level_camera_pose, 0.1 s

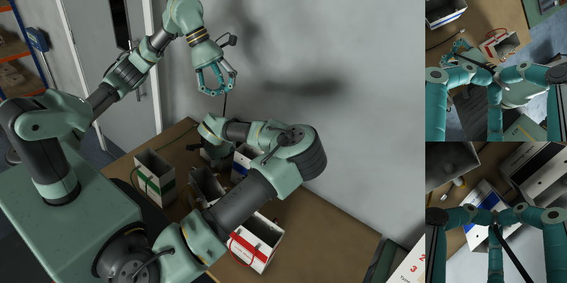R 65 693 681, 13 88 45, 34 -46 82, 7, tips 0 -12 132, 10 5 132, -9 5 132. L 57 422 664, 49 82 -31, 68 -58 -45, 10, tips 0 15 133, 10 -8 132, -9 -7 131. Base. Camera 1801, 4 68 73, 100 -6 0
R516673420513588545534454582007t500500500i500500500m500500500 L514605416549582469568442455010t500500500i500500500m500500500 B500500500

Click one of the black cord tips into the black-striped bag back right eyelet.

R516673420513589545535454582005t500515487i477488479m523488479 L513608417549582469568442455000t500495497i497504498m503504498
